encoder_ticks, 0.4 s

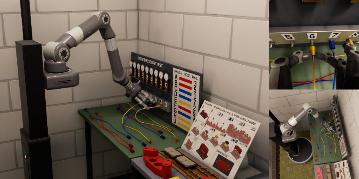R joints -22 59 -7 110 38 -36 99, 700 95 114, 69 -11 -72, -16 -99 1, 9, tips 0 -20 159, 30 95 176, 0 13 160, -30 95 176. Torso joints 988. Base. Camera -509 -1946 830, 47 85 -26, 88 -48 -1
1798,2720,1969,3298,2478,1635,3171,9,0,-20,159,30,95,176,0,13,160,-30,95,176,988,0,0,2048

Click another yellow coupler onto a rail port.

1806,2728,1966,3269,2469,1658,3157,0,0,1,144,30,95,176,0,-13,143,-30,95,176,988,0,0,2048
